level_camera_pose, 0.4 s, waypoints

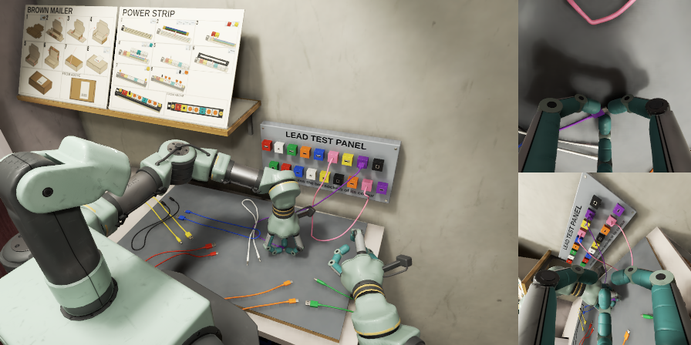R 188 613 593, 4 12 99, 0 99 -12, 22, tips 0 -19 133, 16 10 133, -16 10 133. L 32 785 739, 0 100 0, 81 0 -58, 13, tips 0 14 132, 13 -8 132, -13 -7 132. Base. Camera 799, -3 56 83, 100 6 0
R547653398504512599500599488022t500500500i500500500m500500500 L508696435500600500581500442013t500500500i500500500m500500500 B500500500

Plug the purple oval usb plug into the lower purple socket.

Ri501500500 L508697435500600500581500442000t500497499i494503498m505503497
